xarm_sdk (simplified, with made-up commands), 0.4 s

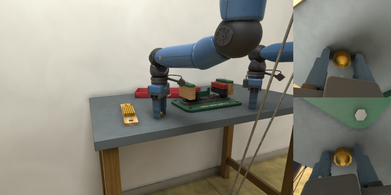R 330 -146 836, 0 0 -100, 66 -75 0, 42. L 394 280 836, 0 0 -100, 66 -75 -1, 42. Base. Camera -257 553 1083, 92 -31 -25, -33 -94 -3
right.set_servo_cartesian([329.8, -146.2, 836.2, -179.9, 0.0, 41.4])
right.set_gripper_position(378)
left.set_servo_cartesian([393.8, 279.7, 836.3, -179.7, 0.0, 41.2])
left.set_gripper_position(378)
base.move(0.0, 0.0, 0.0)

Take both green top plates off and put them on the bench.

right.set_servo_cartesian([330.3, -146.2, 848.3, -179.9, 0.0, 41.2])
left.set_servo_cartesian([394.2, 279.1, 849.9, -179.7, 0.0, 41.0])
base.move(0.0, -0.1, 0.0)
